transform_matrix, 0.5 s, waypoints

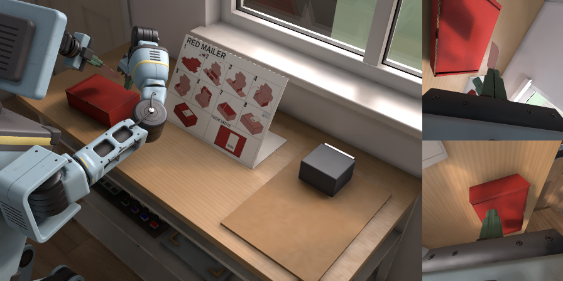R 636 -55 125, -8 38 -92, -99 10 13, 0. L 604 36 201, 67 -9 -74, 74 6 67, 0. Base. Camera -381 -999 1009, 66 40 -64, 51 -86 0
right matrix: -0.143 -0.986 -0.084 0.636 -0.920 0.101 0.380 -0.055 -0.366 0.131 -0.921 0.125; gripper: 0.000
left matrix: 0.016 0.741 0.671 0.604 0.994 0.060 -0.090 0.036 -0.107 0.669 -0.736 0.201; gripper: 0.000
base: 0.000 0.000 0.000

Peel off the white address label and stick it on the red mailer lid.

right matrix: -0.144 -0.986 -0.080 0.635 -0.915 0.102 0.391 -0.055 -0.377 0.129 -0.917 0.125
left matrix: 0.125 0.697 0.706 0.605 0.992 -0.085 -0.092 0.029 -0.004 0.712 -0.702 0.178
